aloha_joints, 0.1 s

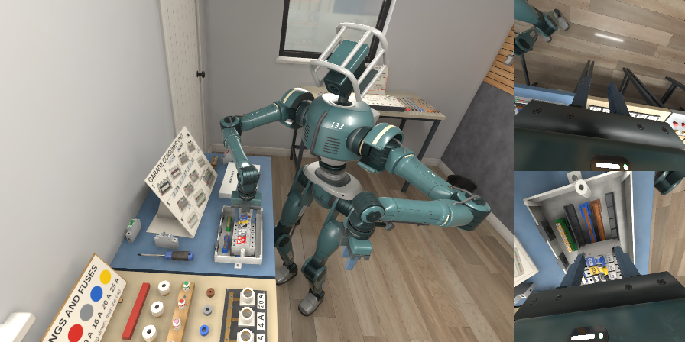R joints 80 16 -93 86 -100 84 -159, 469 -20 77, 1 0 -100, -76 65 -1, 54. L joints 84 75 -77 110 -89 98 -7, 401 375 197, -1 1 -100, 66 75 0, 32. Torso joints 449. Base. Camera 949 566 847, -54 -61 -58, -77 63 6
[1.464, 1.316, -1.346, 1.918, -1.558, 1.710, -0.123, 0.29, 1.398, 0.277, -1.619, 1.494, -1.738, 1.461, -2.775, 0.49, 0.449, 0.000, 0.000, 0.000]

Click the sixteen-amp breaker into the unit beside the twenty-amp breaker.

[1.461, 1.251, -1.340, 1.876, -1.561, 1.736, 0.167, 0.57, 1.437, 0.287, -1.594, 1.518, -1.704, 1.500, -2.768, 0.49, 0.449, 0.000, 0.000, 0.000]
